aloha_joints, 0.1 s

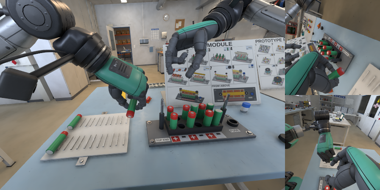R joints 124 27 -66 63 140 -98 -20, 526 -39 208, -49 20 -85, 10 98 18, 16, tips 15 25 124, 16 68 126, 6 43 74, -10 41 66, -21 39 60. L joints 127 53 -69 118 103 -76 -30, 501 83 120, 47 11 -88, 0 99 13, 6, tips 15 -31 124, 15 -61 125, 7 -45 63, -10 -42 56, -22 -42 51. Torso joints 74. Base. Head 9 4. Camera 269 14 268, 89 15 -44, 14 -99 -6
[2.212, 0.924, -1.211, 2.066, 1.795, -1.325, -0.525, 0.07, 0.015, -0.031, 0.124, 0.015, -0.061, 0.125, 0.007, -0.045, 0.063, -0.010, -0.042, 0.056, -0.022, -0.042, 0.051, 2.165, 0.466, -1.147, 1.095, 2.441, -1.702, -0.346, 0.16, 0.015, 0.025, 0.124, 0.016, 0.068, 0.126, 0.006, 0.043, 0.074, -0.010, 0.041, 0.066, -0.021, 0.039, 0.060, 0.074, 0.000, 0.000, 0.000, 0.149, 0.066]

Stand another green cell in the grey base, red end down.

[2.261, 0.812, -1.210, 2.104, 1.702, -1.304, -0.460, 0.00, 0.018, -0.058, 0.113, 0.020, -0.034, 0.113, 0.007, -0.044, 0.064, -0.010, -0.042, 0.056, -0.021, -0.041, 0.051, 2.146, 0.477, -1.144, 1.129, 2.451, -1.688, -0.343, 0.16, 0.015, 0.025, 0.124, 0.015, 0.068, 0.126, 0.007, 0.043, 0.074, -0.010, 0.041, 0.066, -0.021, 0.039, 0.060, 0.076, 0.000, 0.000, 0.000, 0.148, 0.069]
